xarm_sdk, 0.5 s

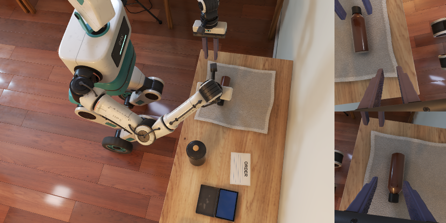R 567 -111 73, 5 48 -88, 100 -7 2, 58. L 514 55 81, 7 -23 -97, -99 7 -8, 30. Base. Camera 629 -718 1207, -20 39 -90, 97 20 -13
right.set_servo_cartesian([567.4, -110.7, 72.9, 179.0, -28.6, 86.2])
right.set_gripper_position(384)
left.set_servo_cartesian([514.5, 55.3, 81.3, -175.0, -13.1, -95.3])
left.set_gripper_position(199)
base.move(0.0, 0.0, 0.0)

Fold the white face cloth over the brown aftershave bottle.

right.set_servo_cartesian([501.1, -186.2, 59.8, 177.1, -3.8, 86.1])
left.set_servo_cartesian([504.9, 51.0, 57.0, -177.2, -0.1, -94.0])
